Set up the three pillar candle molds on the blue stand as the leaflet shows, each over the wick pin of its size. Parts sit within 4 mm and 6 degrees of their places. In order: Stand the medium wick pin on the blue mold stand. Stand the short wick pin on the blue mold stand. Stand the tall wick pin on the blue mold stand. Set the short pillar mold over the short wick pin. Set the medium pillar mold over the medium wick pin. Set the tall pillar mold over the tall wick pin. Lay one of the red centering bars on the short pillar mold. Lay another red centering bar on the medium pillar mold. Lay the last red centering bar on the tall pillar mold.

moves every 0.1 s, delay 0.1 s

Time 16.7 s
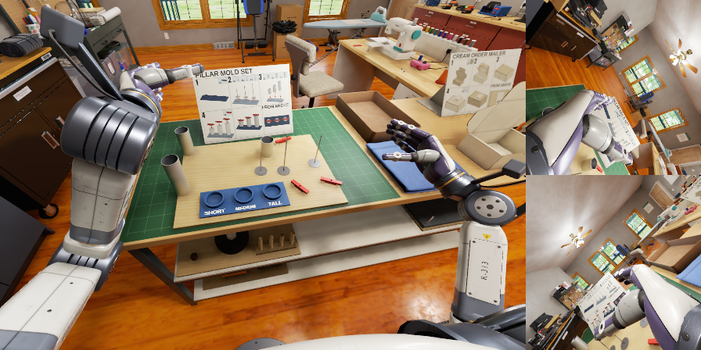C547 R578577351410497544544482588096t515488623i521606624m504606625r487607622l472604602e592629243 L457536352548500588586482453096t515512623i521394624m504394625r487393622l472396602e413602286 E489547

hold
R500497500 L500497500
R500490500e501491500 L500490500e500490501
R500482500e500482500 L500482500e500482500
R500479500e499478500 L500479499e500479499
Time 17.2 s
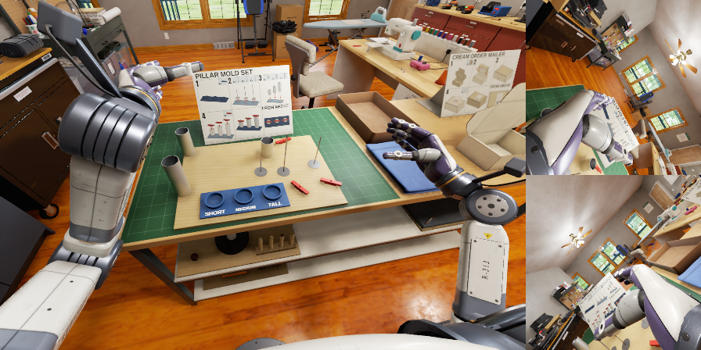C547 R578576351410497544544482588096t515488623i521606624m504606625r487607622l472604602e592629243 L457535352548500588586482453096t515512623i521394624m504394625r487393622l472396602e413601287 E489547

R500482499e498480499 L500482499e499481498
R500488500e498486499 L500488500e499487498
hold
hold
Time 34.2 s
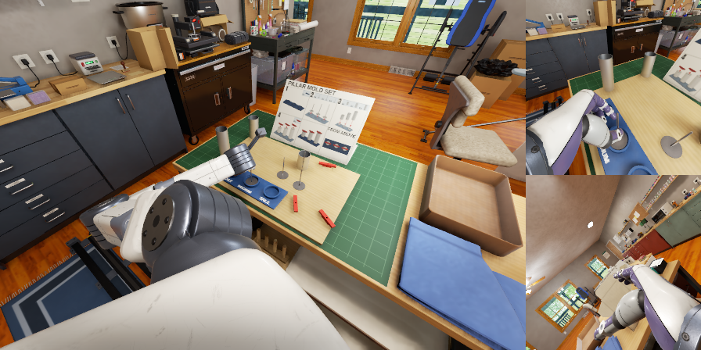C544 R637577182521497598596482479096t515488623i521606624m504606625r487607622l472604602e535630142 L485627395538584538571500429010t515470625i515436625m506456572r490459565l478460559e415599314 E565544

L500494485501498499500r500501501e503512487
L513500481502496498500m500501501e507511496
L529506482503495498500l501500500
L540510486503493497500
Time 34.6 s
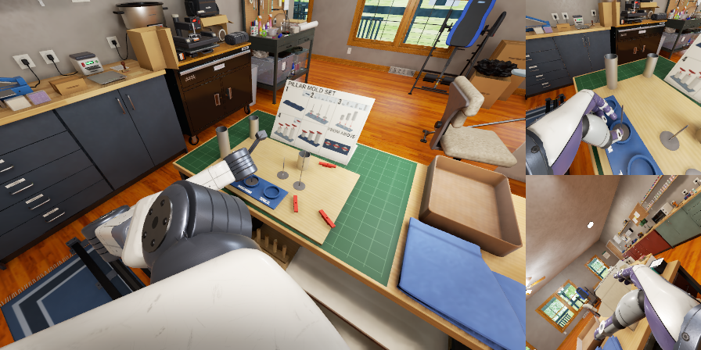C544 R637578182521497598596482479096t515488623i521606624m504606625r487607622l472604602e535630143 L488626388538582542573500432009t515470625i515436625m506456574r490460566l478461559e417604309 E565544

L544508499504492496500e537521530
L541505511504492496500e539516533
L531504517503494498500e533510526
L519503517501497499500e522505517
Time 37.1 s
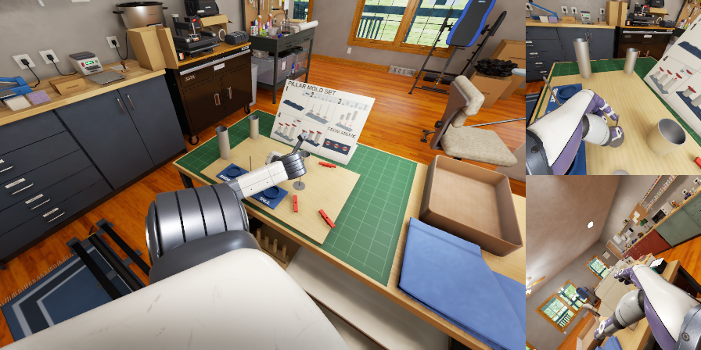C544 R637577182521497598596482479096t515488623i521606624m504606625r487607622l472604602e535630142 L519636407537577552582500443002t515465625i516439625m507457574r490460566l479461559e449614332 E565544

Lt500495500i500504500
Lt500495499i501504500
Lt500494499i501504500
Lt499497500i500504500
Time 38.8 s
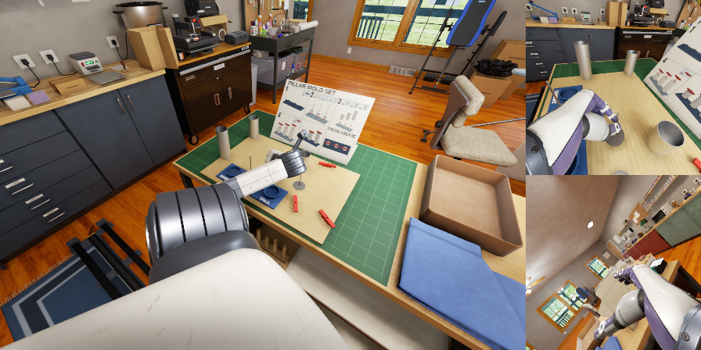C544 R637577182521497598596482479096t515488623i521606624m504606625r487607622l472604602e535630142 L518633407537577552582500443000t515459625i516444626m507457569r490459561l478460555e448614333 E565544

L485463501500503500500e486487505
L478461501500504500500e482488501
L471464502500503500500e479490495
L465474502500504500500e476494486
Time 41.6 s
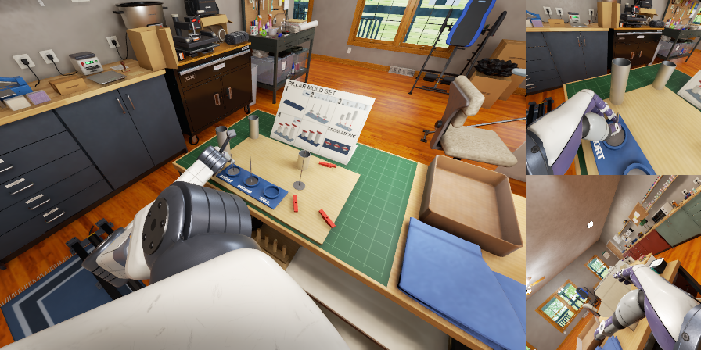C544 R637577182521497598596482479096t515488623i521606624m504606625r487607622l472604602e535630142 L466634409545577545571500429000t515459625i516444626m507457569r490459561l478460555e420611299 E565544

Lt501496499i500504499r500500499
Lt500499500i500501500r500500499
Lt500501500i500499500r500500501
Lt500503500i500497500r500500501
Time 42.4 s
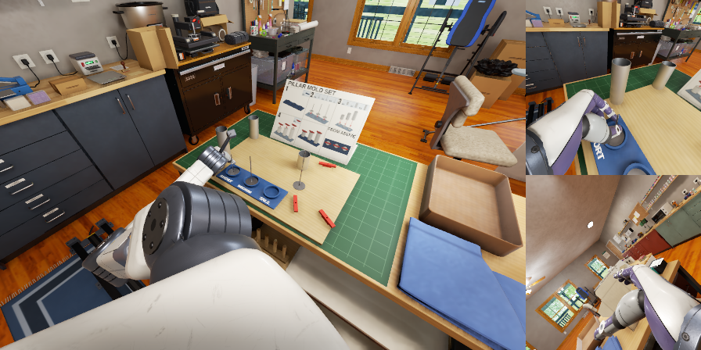C544 R637577182521497598596482479096t515488623i521606624m504606625r487607622l472604602e535630142 L466634409545577545571500429002t515465625i516438626m507457569r490459562l478460556e420611299 E565544

Lm500500502r500500502l500500501
Lm500500502l500500501
L499499499m500500502r500500502
L494495495m500500502
L491491489t500499500m500500502l501501501
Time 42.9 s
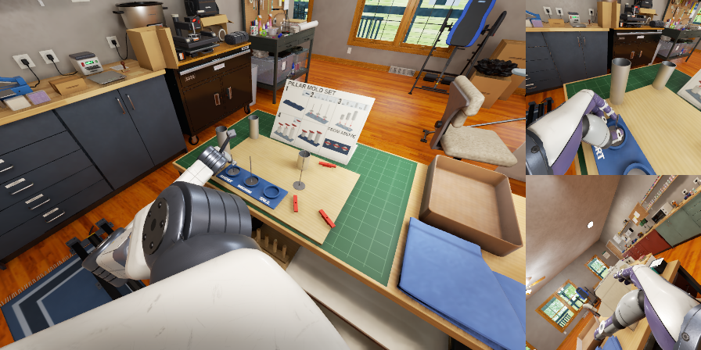C544 R637577182521497598596482479096t515488623i521606624m504606625r487607622l472604602e535630142 L466633408545577545571500429010t515471625i515436626m507457572r490459565l478460558e419611298 E565544

L496490480e491494485
L506491474500501500500e493496483
L519494469499502501500l500501501e499501484
L530497465498503502500e503505487
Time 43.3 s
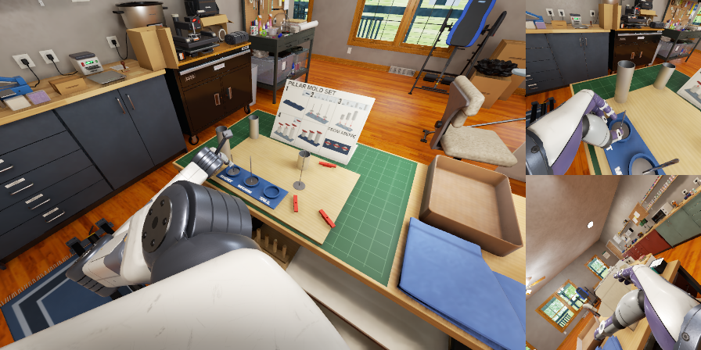C544 R637577182521497598596482479096t515488623i521606624m504606625r487607622l472604602e535630142 L466629399545577545570500429009t515470625i515436626m507457574r490459566l479461559e417610291 E565544

L537498466498504502500e505507494
L541499469498505502500e508509502
L545500475498505502500e513511513
L548500483498505502500e517513524
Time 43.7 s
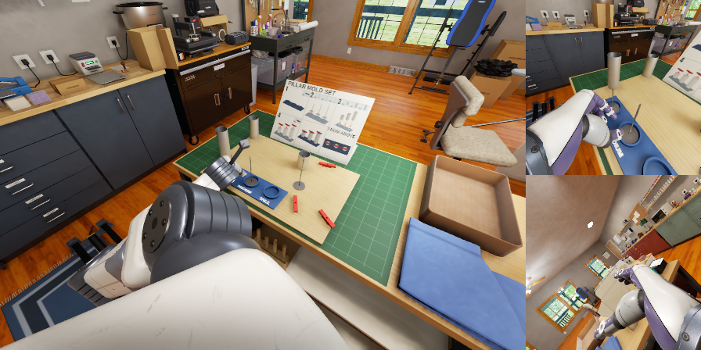C544 R637578182521497598596482479096t515488623i521606624m504606625r487607622l472604602e535630142 L481629386545579541566501425009t515470625i515436626m507457574r490459566l478461560e419613290 E565544

L551500491497505503500e523513535
L552500496497505503500e529513541
L551500501498504502500e532511541
L547499504498504501500e534509538
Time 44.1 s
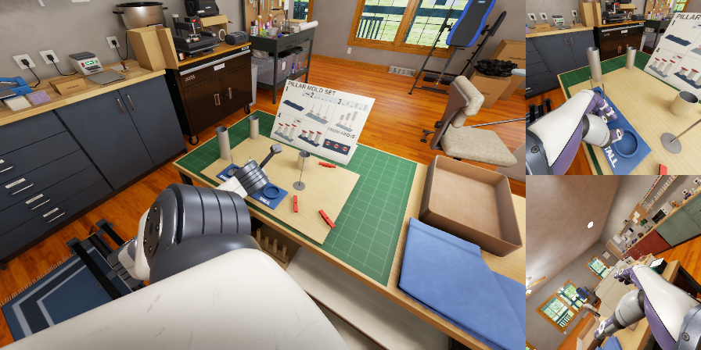C544 R637578182521497598596482479096t515488623i521606624m504606625r487607622l472604602e535630142 L505629381545583534560501420009t515470625i515436626m507457574r490459566l478461560e432619307 E565544

L538499504499503501500e530506530
L528499502499502501500e523504520
L515499501e513502510
Le503500503
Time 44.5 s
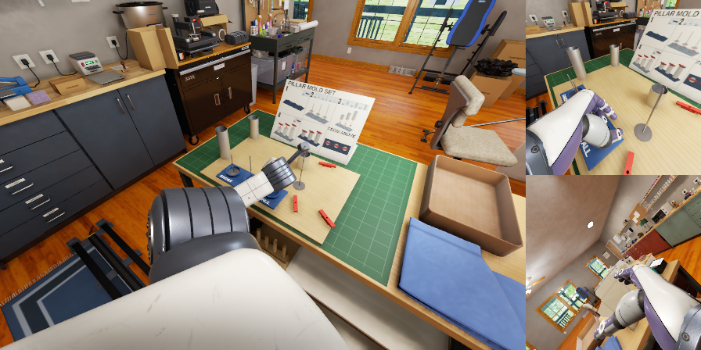C544 R637578182521497598596482479096t515488623i521606624m504606625r487607622l472604602e535630142 L520629382544584532558500418009t515470625i515436626m507457574r490459566l478461560e442621316 E565544

hold
hold
L507504504
L514508509
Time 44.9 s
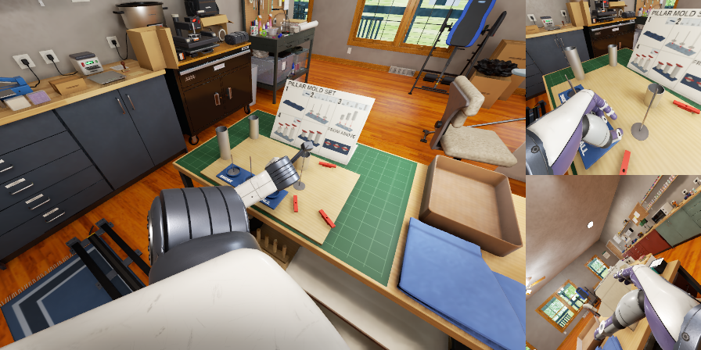C544 R637578182521497598596482479096t515488623i521606624m504606625r487607622l472604602e535630142 L521629382545584531557500418009t515470625i515436626m507457574r490459566l478461560e444622318 E565544

L518510512
L519510513
L519510513e516501510
L518509512e515500510
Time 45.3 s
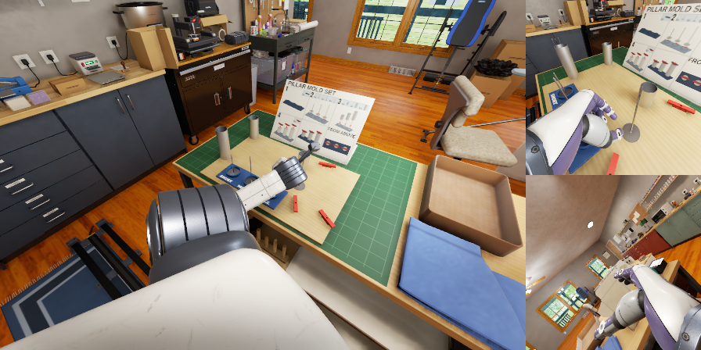C544 R637578182521497598596482479096t515488623i521606624m504606625r487607622l472604602e535630142 L529633387545584531557500418009t515470625i515436626m507457574r490459566l478461560e451623322 E565544

L515508510e513501507
L512507508
hold
L502501500
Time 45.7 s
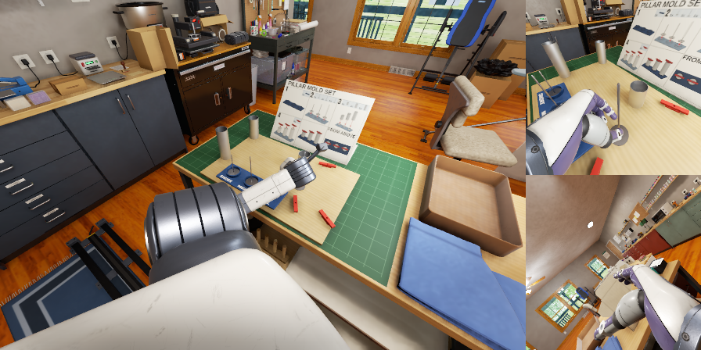C544 R637578182521497598596482479096t515488623i521606624m504606625r487607622l472604602e535630142 L535637392545584531557500418009t515470625i515436626m507457574r490459566l478461560e455623324 E565544

L500500500
hold
hold
hold
Lt500494500i501507500
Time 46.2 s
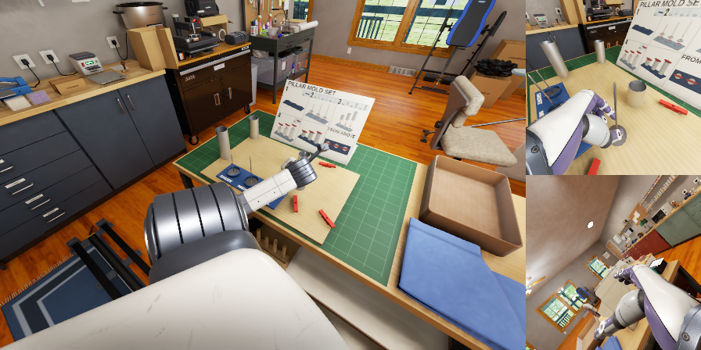C544 R637578182521497598596482479096t515488623i521606624m504606625r487607622l472604602e535630142 L535637392545584531557500418009t515470625i515436626m507457574r490459566l478461560e456623324 E565544

hold
Lt500494499i501508499
Lt500494499i501508499
Lt500495500
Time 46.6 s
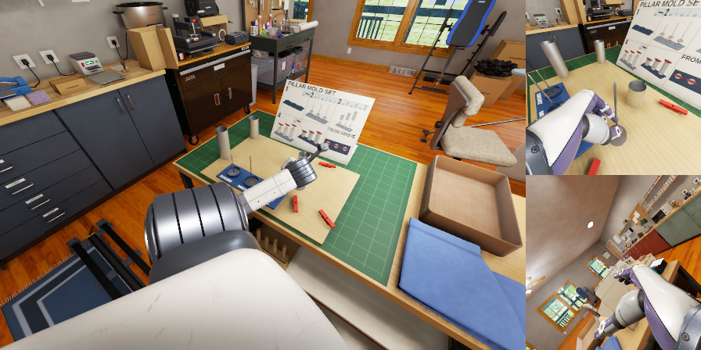C544 R637578182521497598596482479096t515488623i521606624m504606625r487607622l472604602e535630142 L535637392545584531557500418000t515463624i516445626m507457574r490459566l478461560e456623324 E565544

Li500505500
Lt500499499i500503499
Lt501497498i501505498m500500498r500500498l501499498
Lt501494498i501506498m500500497r500500497
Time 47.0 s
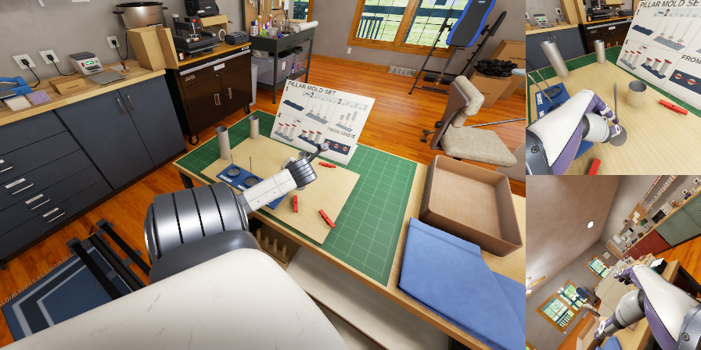C544 R637578182521497598596482479096t515488623i521606624m504606625r487607622l472604602e535630142 L535637392545584531557500418000t515462625i516446626m507457574r490459566l478461560e456623324 E565544

Li501506499m500500497l501500497
Lm500500497r500500497l500500498
hold
hold
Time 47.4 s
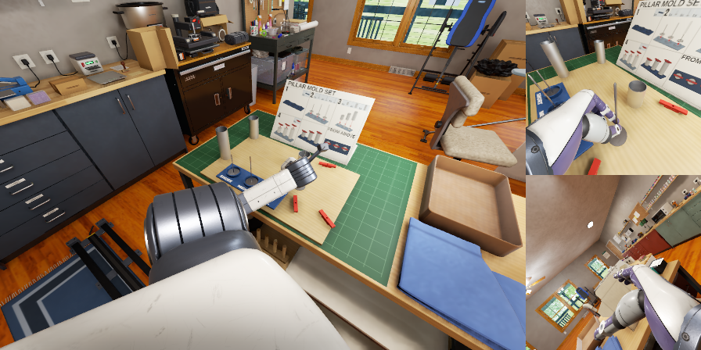C544 R637578182521497598596482479096t515488623i521606624m504606625r487607622l472604602e535630142 L535637392545584531557500418000t515462624i516447626m507457570r490459562l479461556e456623324 E565544

L500498500i501507498m500499499r500499499l500499499
L499495499
L495490498
L490486496
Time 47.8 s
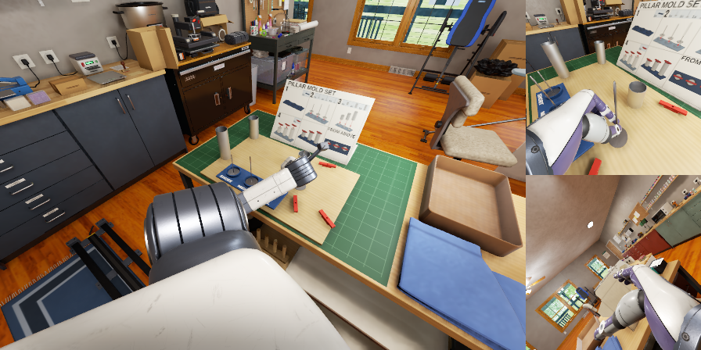C544 R637578182521497598596482479096t515488623i521606624m504606625r487607622l472604602e535630142 L534635391545584531557500418000t515462625i517448626m507456569r490459561l479460555e455623324 E565544

L482483494500503500500
L475483491500505500500e471491495
L468486489500507500500
L463490487500508500500
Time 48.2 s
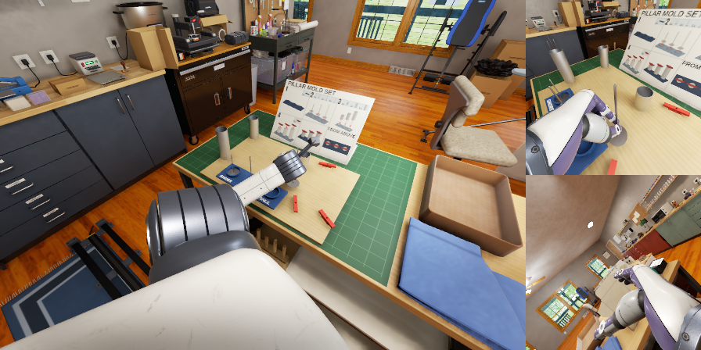C544 R637578182521497598596482479096t515488623i521606624m504606625r487607622l472604602e535630142 L524628387547584528551500414000t515462625i517448626m507456569r490459561l479460555e443620321 E565544

L464497487500508500500
L468502488500507500500e464489470
L474506491500504500500e472491474
L481507493e482495479
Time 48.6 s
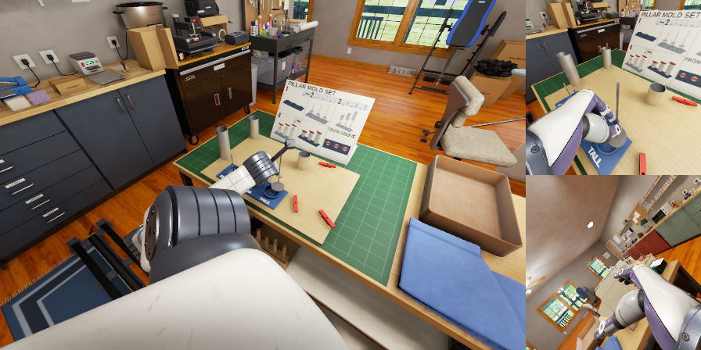C544 R637578182521497598596482479096t515488623i521606624m504606625r487607622l472604602e535630142 L511627382549584523543500410000t515462625i517448626m507456569r490459561l479460555e431617311 E565544

L489505496
L495504498
hold
hold
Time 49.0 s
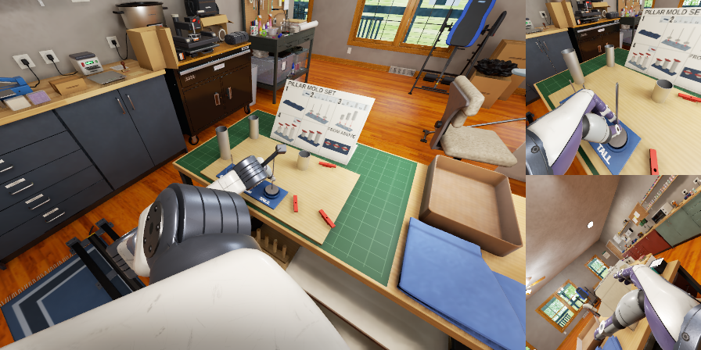C544 R637578182521497598596482479096t515488623i521606624m504606625r487607622l472604602e535630142 L506630381549584523543500410000t515462625i517448626m507456569r490459561l479460555e426615305 E565544

hold
L499501501
L499502502
L499505501
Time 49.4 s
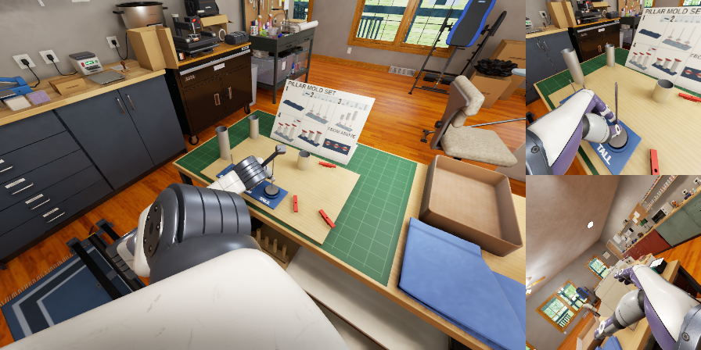C544 R637578182521497598596482479096t515488623i521606624m504606625r487607622l472604602e535630142 L506630381549584523543500410000t515462625i517448626m507456569r490459561l479460555e426615304 E565544

L500508500
L500510500
L500508500
L500504500
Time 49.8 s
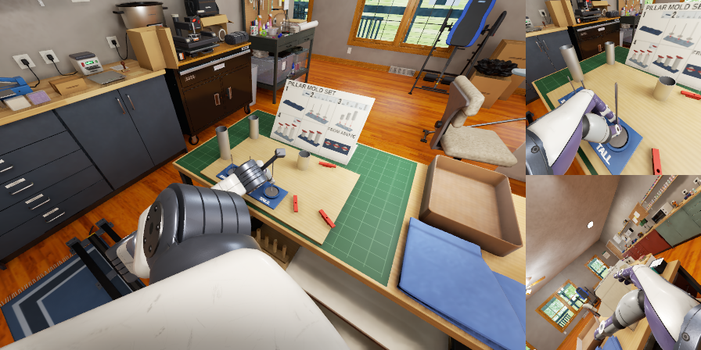C544 R637578182521497598596482479096t515488623i521606624m504606625r487607622l472604602e535630142 L506634381549584523543500410000t515462625i517448626m507456569r490459561l479460555e426616303 E565544

hold
hold
hold
L500500500t500497499i500502499
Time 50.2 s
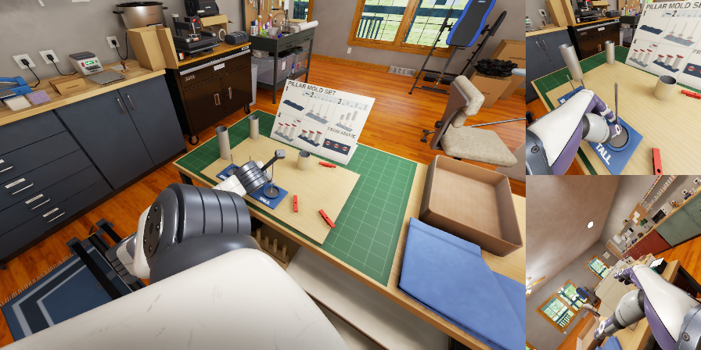C544 R637578182521497598596482479096t515488623i521606624m504606625r487607622l472604602e535630142 L506634381549584523543500410000t515462625i517448626m507456569r490459561l479460555e426616302 E565544

Lt501500500i500499500
Lt500502500i500498500
Lt500503500i499494501
Lt500509499i498486500m500500501r500500501l500500501
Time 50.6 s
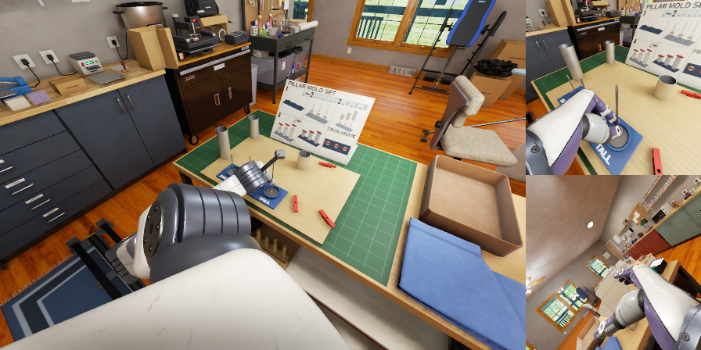C544 R637578182521497598596482479096t515488623i521606624m504606625r487607622l472604602e535630142 L506634381549584523543500410000t515466625i517448626m507456569r490459561l479460555e426616302 E565544

Lt500509499i498483499m500500503r500500502l500501502
Lt500504500i499489499m500501504l500501503
Lt500499500i500497499m500500502r499500502
L496498499i500502500m499500502r499500502l500500502
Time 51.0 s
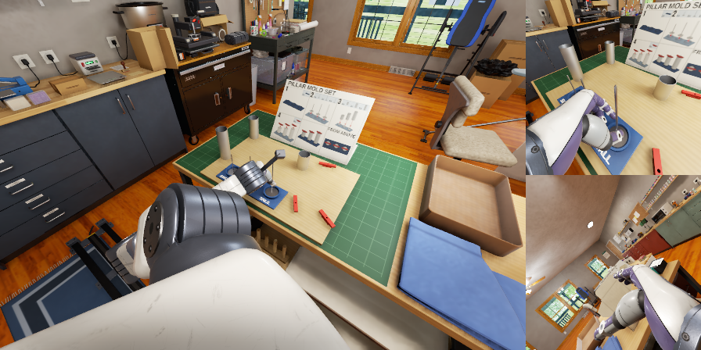C544 R637578182521497598596482479096t515488623i521606624m504606625r487607622l472604602e535630142 L506634381549584523543500410013t515473625i515434625m507456572r490459563l478461558e426616302 E565544

L488494499m499500502
L484487501e488490496
L487480504500499500500m500500501r500501501e490490504
L492471510501498499500e497492514
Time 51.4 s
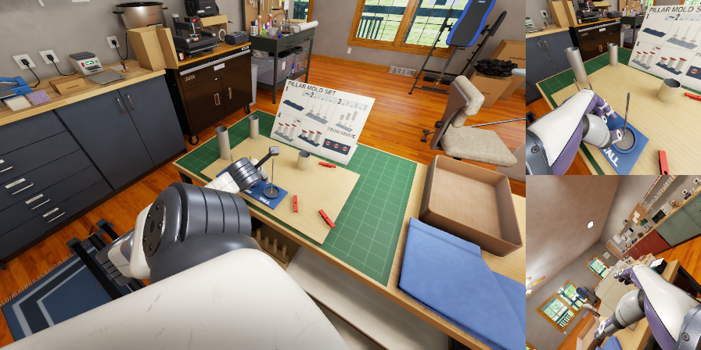C544 R637578182521497598596482479096t515488623i521606624m504606625r487607622l472604602e535630142 L501629382549584524543500410009t515471624i515436625m506457574r490459565l478461559e422613302 E565544

L496463516501496499500e503493524
L497461523501495499500r500500501e508493532
L496468531501493498500e510494532
L495481539501492498500e512495530
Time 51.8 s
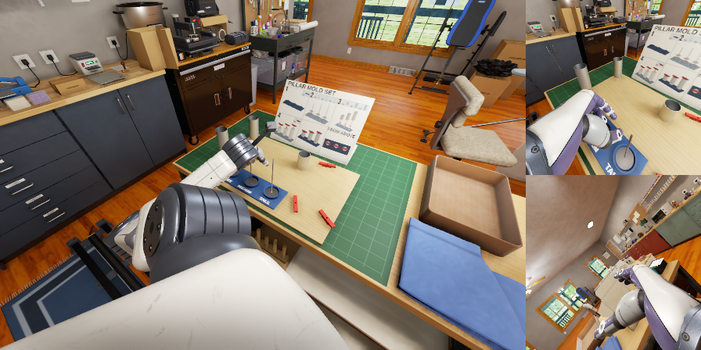C544 R637578182521497598596482479096t515488623i521606624m504606625r487607622l472604602e535630142 L499613392549582529550500414009t515471624i515436625m506457574r490459566l478461559e425610314 E565544

L498493545502493498500e514495528
L508502545502493498500e518496529
L521505541502493498500e524495533
L535506530502493498500e528495533
